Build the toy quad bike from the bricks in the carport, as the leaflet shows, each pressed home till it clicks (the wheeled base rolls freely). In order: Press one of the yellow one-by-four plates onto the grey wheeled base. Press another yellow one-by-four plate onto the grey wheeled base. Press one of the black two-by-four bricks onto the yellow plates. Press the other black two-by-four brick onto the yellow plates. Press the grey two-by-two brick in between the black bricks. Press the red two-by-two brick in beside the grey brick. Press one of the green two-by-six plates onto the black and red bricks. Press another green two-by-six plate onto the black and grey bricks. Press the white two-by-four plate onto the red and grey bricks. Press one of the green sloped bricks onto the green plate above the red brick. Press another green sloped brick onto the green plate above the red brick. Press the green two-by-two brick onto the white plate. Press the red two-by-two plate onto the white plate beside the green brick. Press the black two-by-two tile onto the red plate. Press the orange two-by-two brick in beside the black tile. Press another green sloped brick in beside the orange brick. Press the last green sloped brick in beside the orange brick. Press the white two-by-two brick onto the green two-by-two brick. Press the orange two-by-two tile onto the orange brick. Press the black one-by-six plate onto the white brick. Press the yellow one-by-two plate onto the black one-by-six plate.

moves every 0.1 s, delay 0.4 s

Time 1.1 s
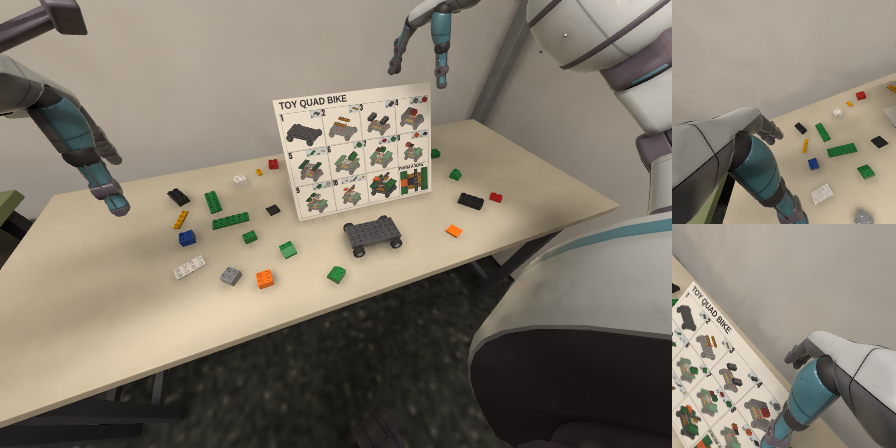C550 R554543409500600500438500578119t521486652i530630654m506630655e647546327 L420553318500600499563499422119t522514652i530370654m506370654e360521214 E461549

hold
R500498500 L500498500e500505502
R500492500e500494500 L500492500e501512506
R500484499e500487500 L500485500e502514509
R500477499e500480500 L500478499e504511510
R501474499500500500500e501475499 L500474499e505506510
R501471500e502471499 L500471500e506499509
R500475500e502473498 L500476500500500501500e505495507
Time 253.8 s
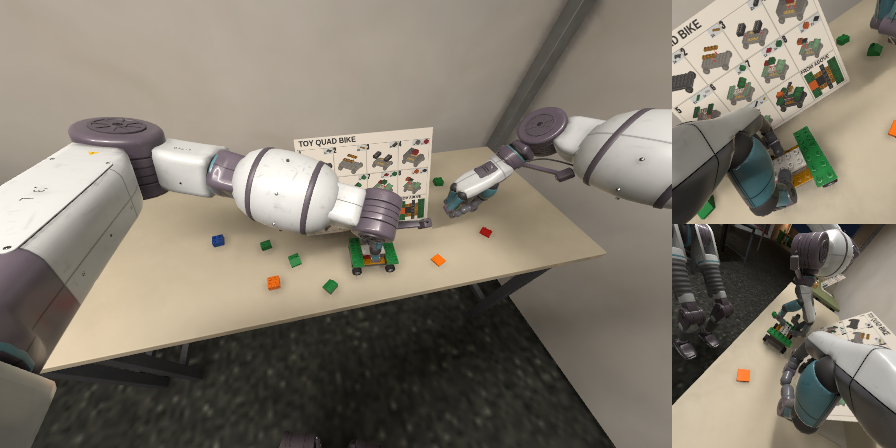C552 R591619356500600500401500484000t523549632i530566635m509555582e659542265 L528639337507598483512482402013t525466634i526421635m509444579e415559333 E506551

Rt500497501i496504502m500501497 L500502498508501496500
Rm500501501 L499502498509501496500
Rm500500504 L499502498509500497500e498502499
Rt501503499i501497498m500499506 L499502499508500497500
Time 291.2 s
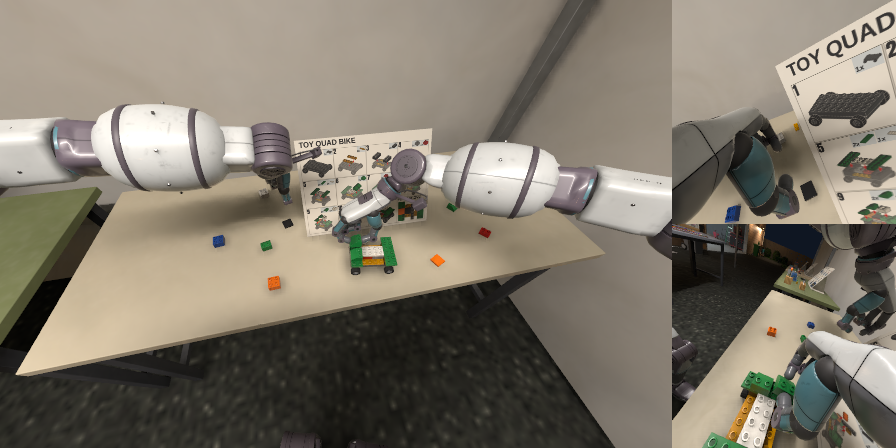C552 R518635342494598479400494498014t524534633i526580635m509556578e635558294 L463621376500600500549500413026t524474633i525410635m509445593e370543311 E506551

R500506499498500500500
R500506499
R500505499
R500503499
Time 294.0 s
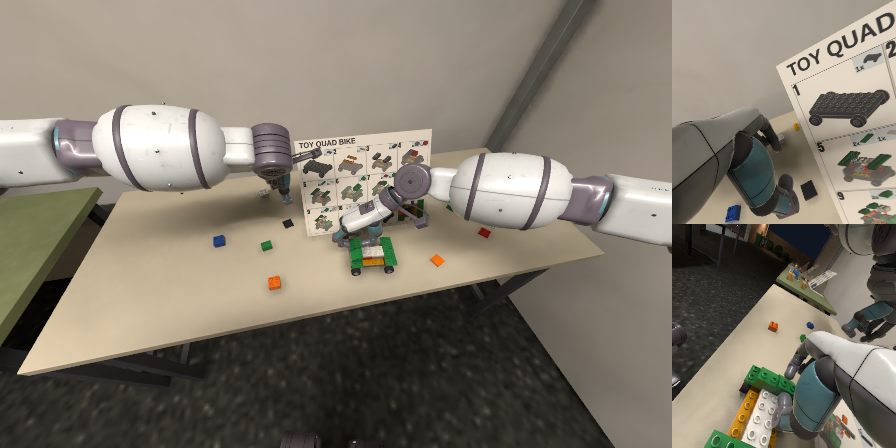C552 R518638342493600494400493497014t524534633i526581635m509556578e639558291 L463621377500600501549500413026t524474633i525410635m509445593e370544311 E506551

hold
R500501501
R500499500500500500500
R500497500
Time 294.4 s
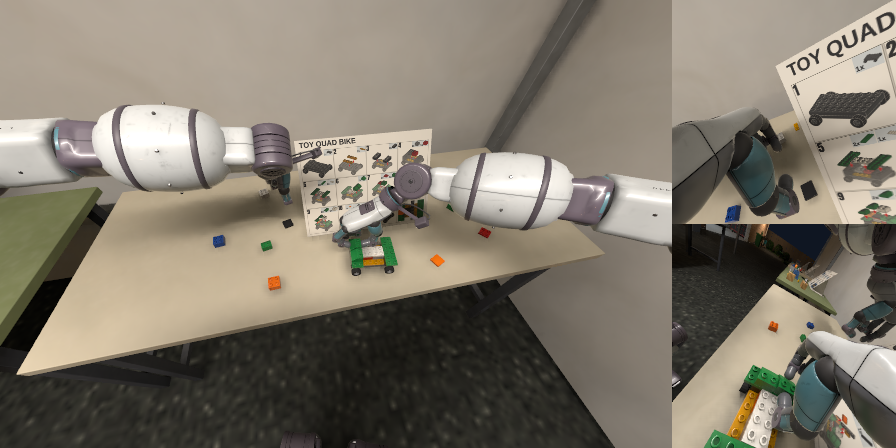C552 R518638341493600494400493497014t524534633i526581635m509556578e639557291 L463621377500600500549500413026t524474633i525410635m509445593e370544311 E506551

R500496500
hold
hold
hold
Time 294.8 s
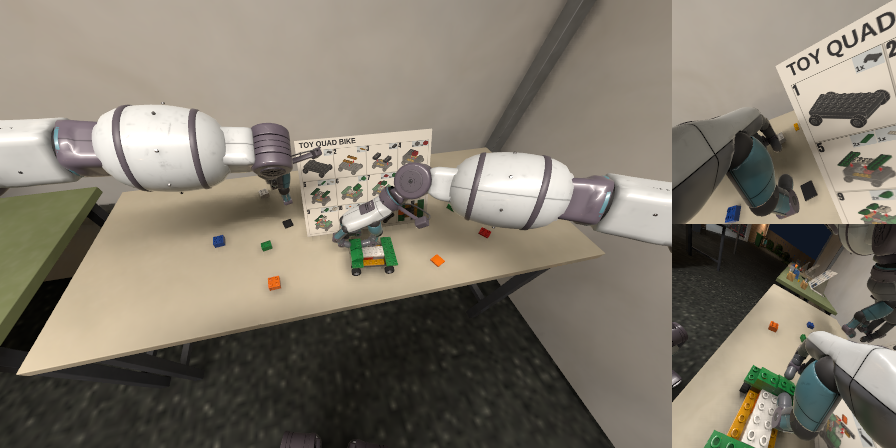C552 R518638341494600494400493497014t524534633i526581635m509556578e639557290 L463621377500600500549500413026t524474633i525410635m509445593e370543311 E506551

R500501501t502512496i503485492
R500503501
R500504500
hold
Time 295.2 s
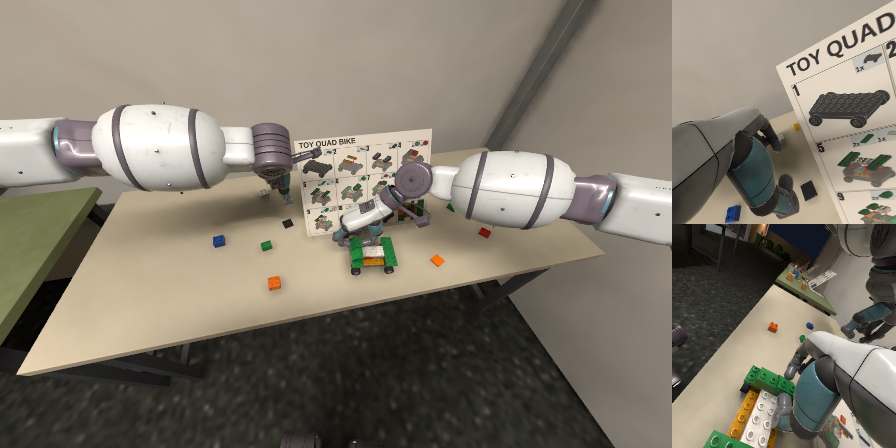C552 R518637341493600494400493497014t524534633i526580635m509556578e639557290 L463621377500600500549500413026t524474633i525410635m509445593e370543311 E506551

hold
Ri502486493
Rt500506498i501493497
R500500500t501500500i501500500
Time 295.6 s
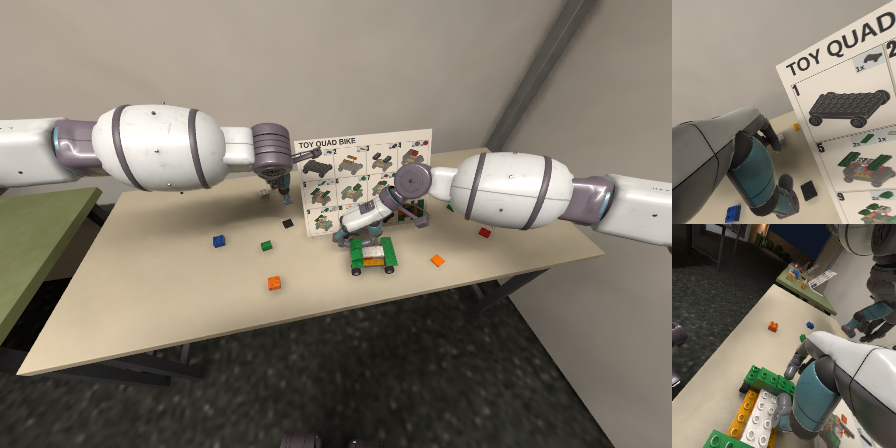C552 R518638341493600494400493497014t524534633i526580635m509556578e639558290 L463621377500600500549500413026t524474633i525410635m509445593e370543311 E506551

Rt500499500i500501500
hold
R500497500t500498500i500501500
R500493500t500498500i500502500
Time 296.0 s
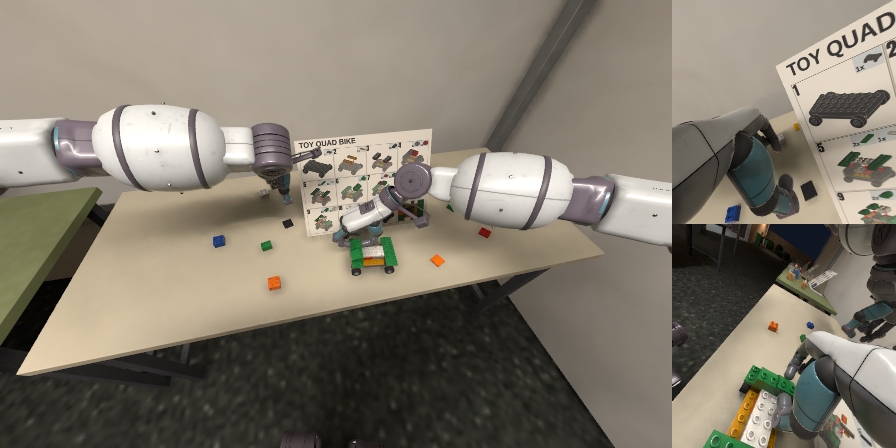C552 R518638341493600494400493497014t524534633i526580635m509556578e639558290 L463621377500600500549500413026t524474633i525410635m509445593e370543311 E506551

R500491501t500494500i499506500m500500502e501492501
R500491500t500496500i499506500m500499507
R500491500
R499490500m500500507
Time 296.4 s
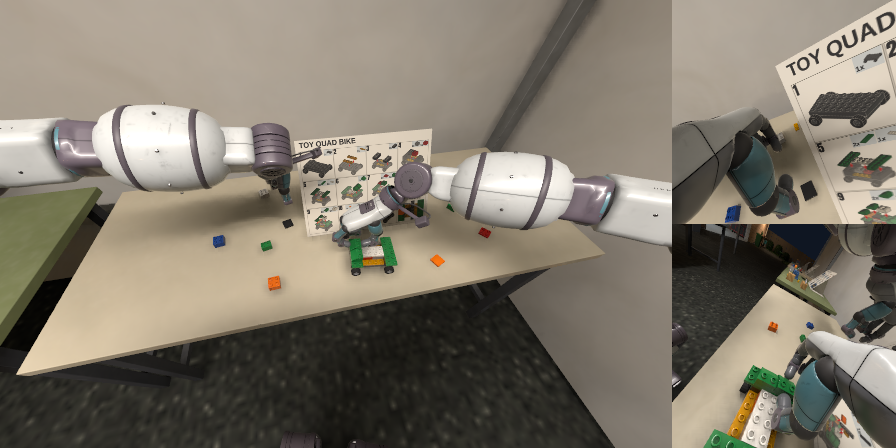C552 R518637341493600494400493497016t524532633i526582635m509556578e639557290 L463621377500600500549500413026t524474633i525410635m509445593e370543311 E506551

R497491499500499501500m500500507
R494492498501499503500m500500507
R491495498502498505500
R489497498503498506500
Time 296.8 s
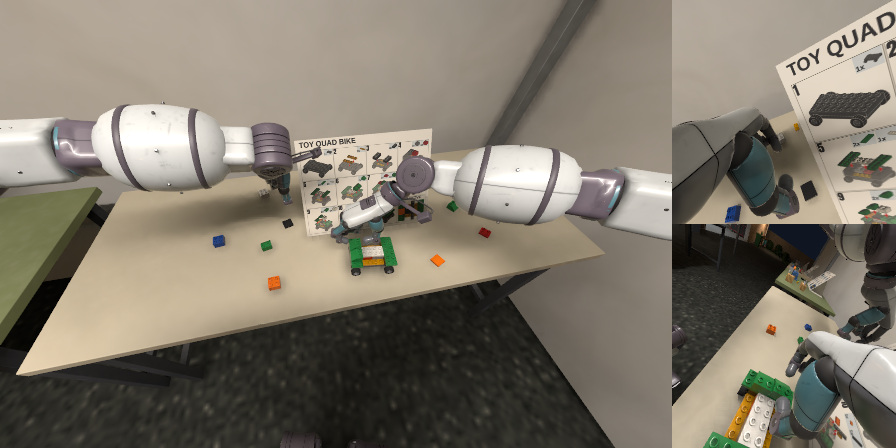C552 R518633341493600494400493497023t524528633i525588635m509555585e640555290 L463621377500600500549500413026t524474633i525410635m509445593e370543311 E506551

R488498498503498506500
R490499498502498505500
R494499499
R497500500501499502500
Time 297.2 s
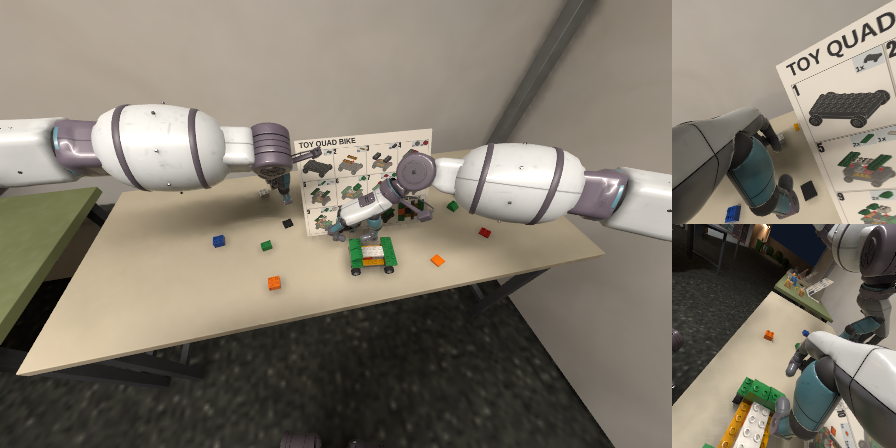C552 R515630341489599496401489494023t524528633i525588635m509555592e640555290 L463621377500600500549500413026t524474633i525410635m509445593e370543311 E506551

R499500500501500501500
hold
hold
R499503500
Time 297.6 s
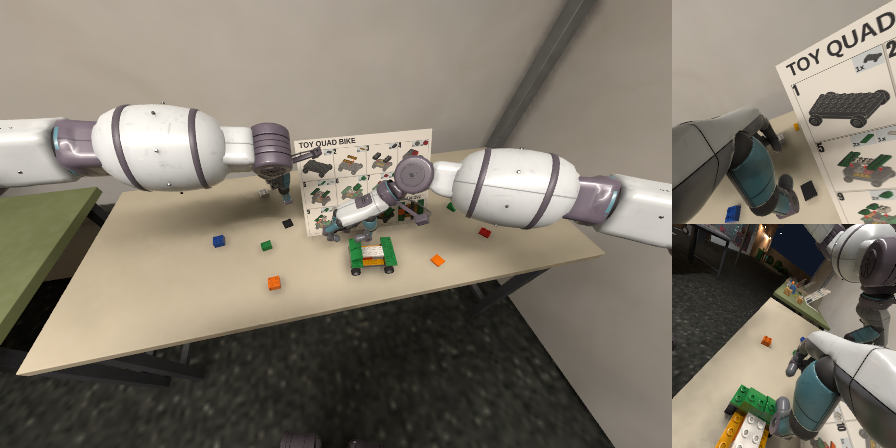C552 R512629340483599498402483492023t524528633i525588635m509555593e640558289 L463621377500600500549500413026t524474633i525410635m509445593e370543311 E506551

R499505500e498499502
R499506500
R500506500
R500508499
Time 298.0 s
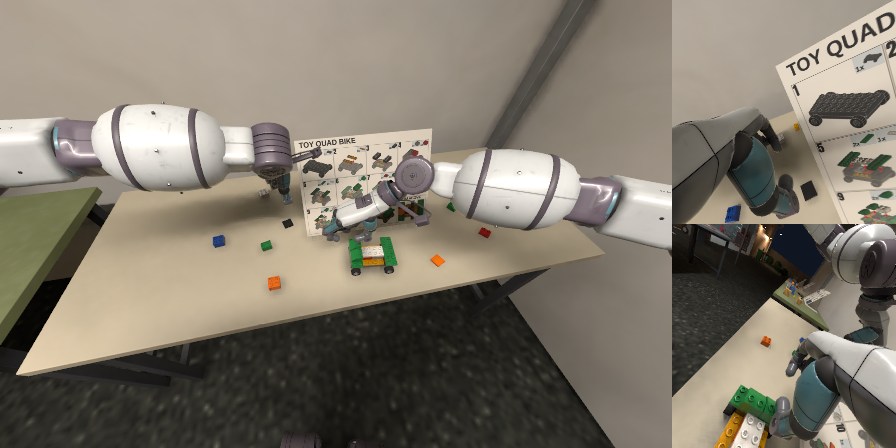C552 R511630340483598499402483492023t524528633i525588635m509555593e640559289 L463621377500600500549500413026t524474633i525410635m509445593e370543311 E506551

R500510500
R500511500
R501513500
R501514500t500495504
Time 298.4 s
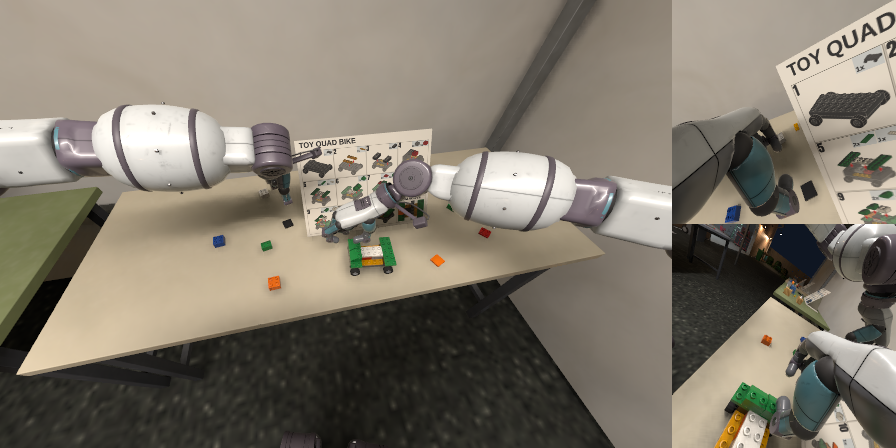C552 R511632341483599499402483492022t524529632i525588635m509555593e639559290 L463621377500600500549500413026t524474633i525410635m509445593e370543311 E506551

R501515500t500493505
R501515500499500501500t500491505
Rt500489506
Rt501488506
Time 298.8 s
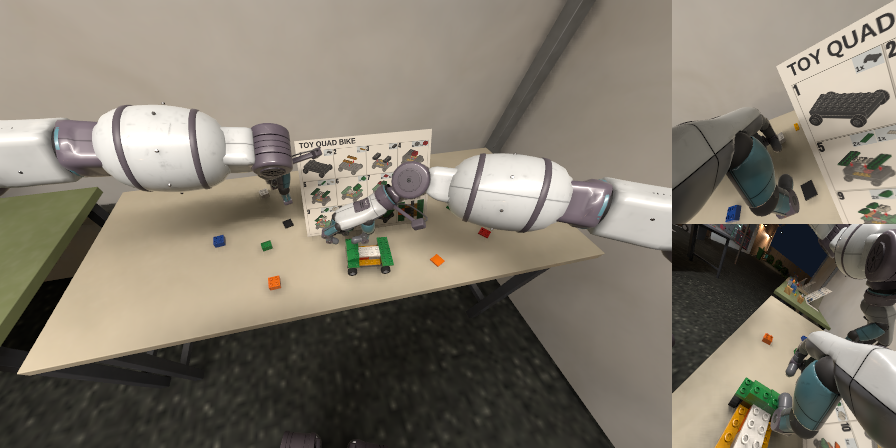C552 R511633341483599500402484492017t524534629i525588635m509555593e639560290 L463621377500600501549500413026t524474633i525410635m509445593e370544311 E506551

Rt501488507
R501513500t501488507
R501511500t500489507
R501509500t500489507
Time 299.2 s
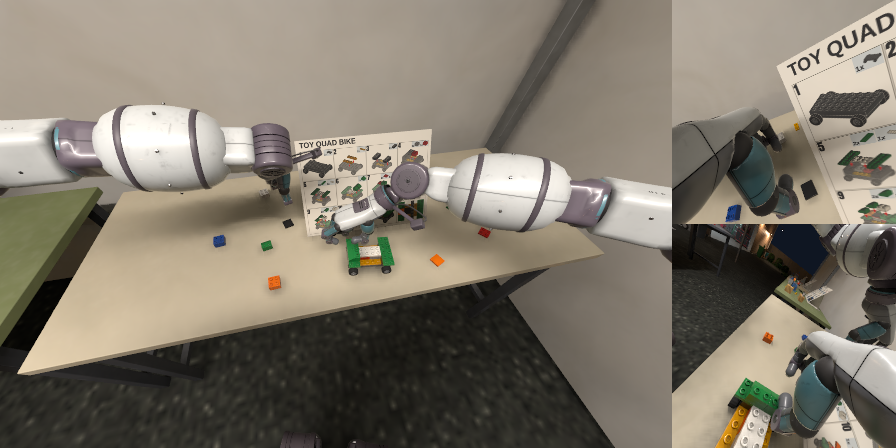C552 R511633341485599500402485492019t524532629i525588635m509555593e639560291 L463621377500600501549500413026t524474633i525410635m509445593e370544311 E506551

R502507500
R501506500
R501505500
R500504500
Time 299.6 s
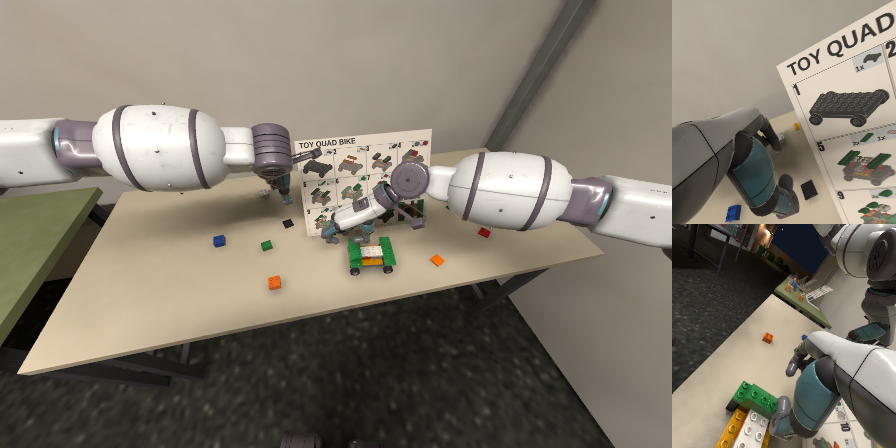C552 R511632341485599500401485492023t524528632i525588635m509555593e639559291 L463621377500600501549500413026t524474633i525410635m509445593e370544311 E506551

R501503500t500497503e501502498
Rt500499502
Rt500501500
Rt500501499
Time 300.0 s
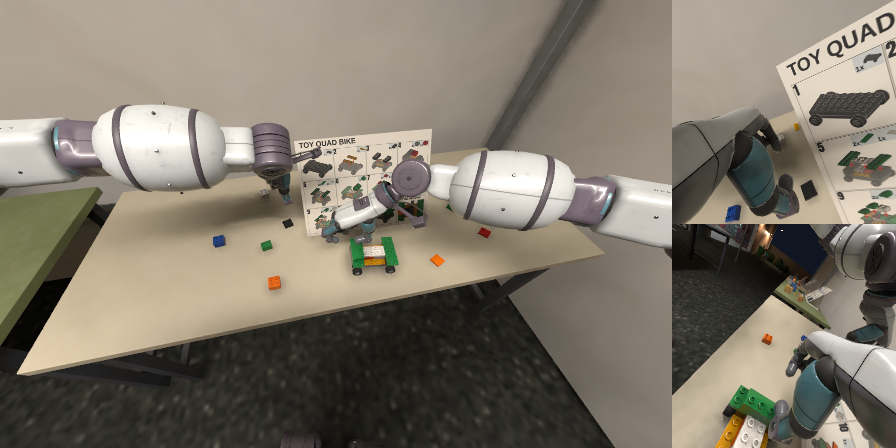C552 R511631341485599500402485492028t524523635i525588635m509555593e639559290 L463621377500600501549500413026t524474633i525410635m509445593e370544311 E506551

Rt500502499
Rt500501499
R500503500t500501499
Rt500501499
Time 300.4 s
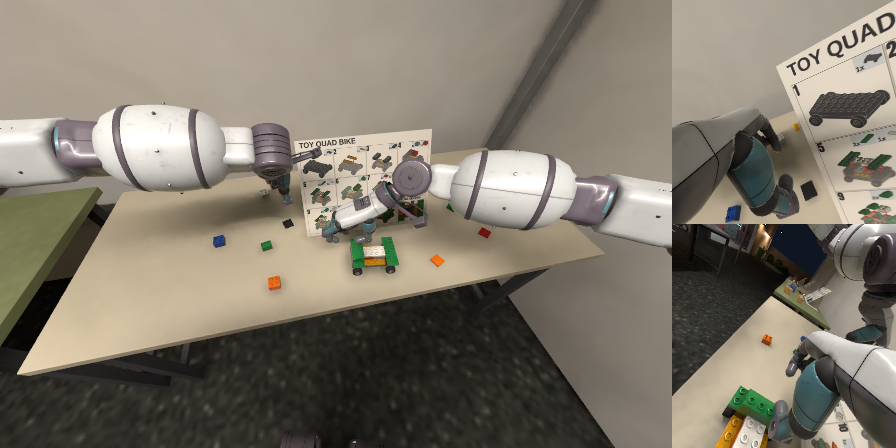C552 R511631341484599499402484492027t524524636i525588635m509555593e639558290 L463621377500600500549500413026t524474633i525410635m509445593e370544311 E506551

hold
Rt499501500
hold
Rt499500500
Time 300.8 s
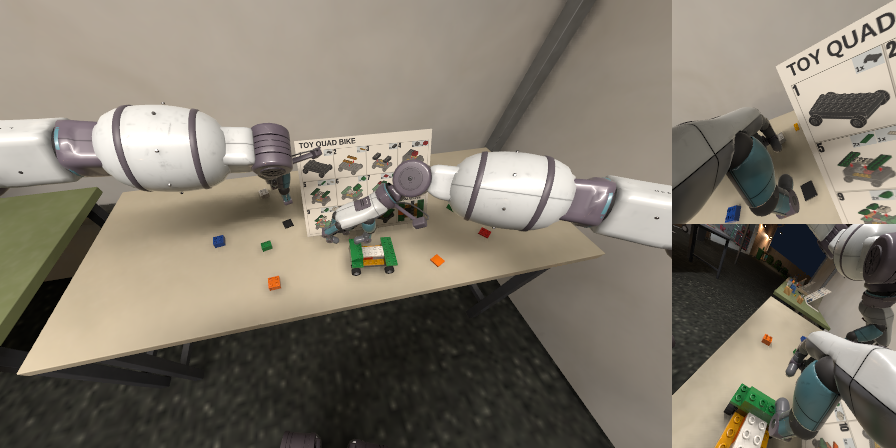C552 R511632340483599499402483492024t524527634i525588635m509555593e639559290 L463621377500600500549500413026t524474633i525410635m509445593e370544311 E506551

hold
R500500500t500497500i500502500
R500497500500500500500
R500494500500500499500
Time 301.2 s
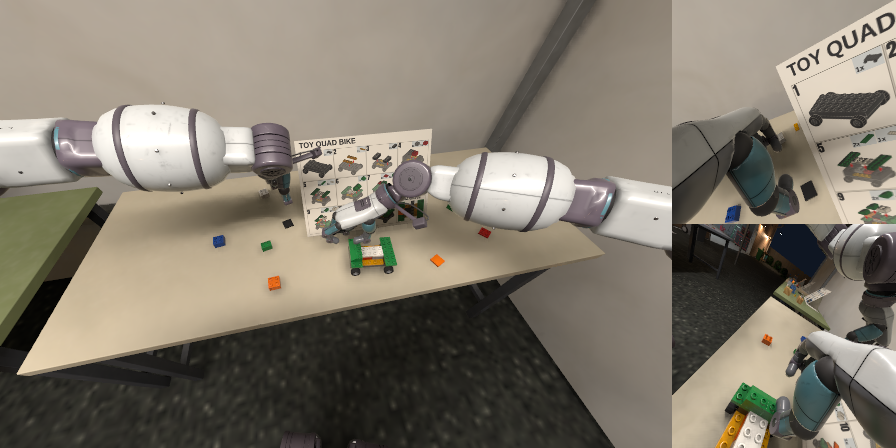C552 R511632340483599499402483492023t524528633i525588635m509555593e639559290 L463621377500600500549500413026t524474633i525410635m509445593e370543311 E506551

R502489501
R507487503500502499500
R521489508499506499500
R536493513499509499500e520491480
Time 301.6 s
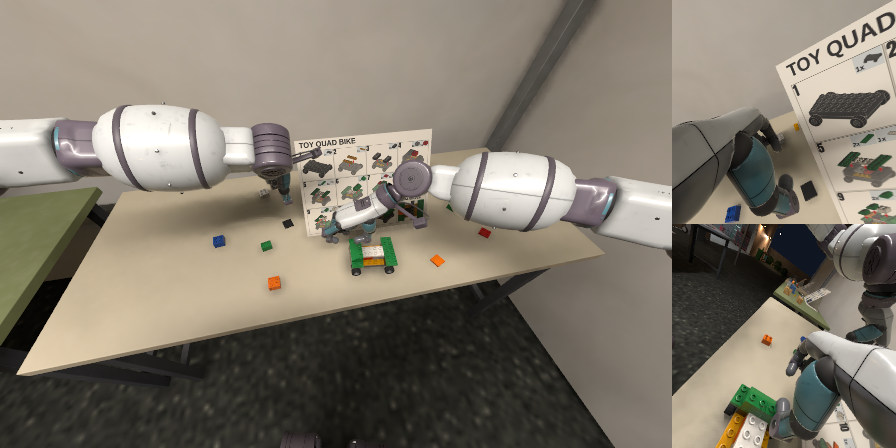C552 R511631340483599499402483492026t524526633i525590635m509555593e639559290 L463621377500600500549500413026t524474633i525410635m509445593e370543311 E506551

R548497516498511499500e524492474
R552498518498512499500e524491473
R553499519498513499500e522493473
R552500519499513498500e520492474
